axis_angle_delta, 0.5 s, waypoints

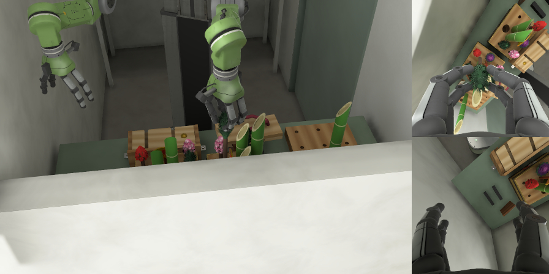R 564 -153 304, 0 0 -100, 14 99 0, 126, tips 18 -74 147, 18 74 147, -18 74 147, -18 -74 147. L 573 352 354, 0 0 -100, -49 -87 0, 22, tips 19 18 146, 18 -20 146, -18 -20 146, -18 19 146. Base. Camera 1433 644 1188, -66 -27 -70, -35 94 -3

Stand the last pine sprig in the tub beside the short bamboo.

right position: 0.0 -0.1 0.0; middle: 0.0 0.0 0.0
left position: 5.5 -18.2 -5.0; rotation: 0.08 0.06 0.99 0.5; gripper: 0.8; thumb: -0.1 -0.8 -0.3; index: 0.0 1.3 -0.4; middle: 0.0 1.3 -0.5; ring: 0.0 -1.3 -0.4
base: 0.0 0.0 0.0
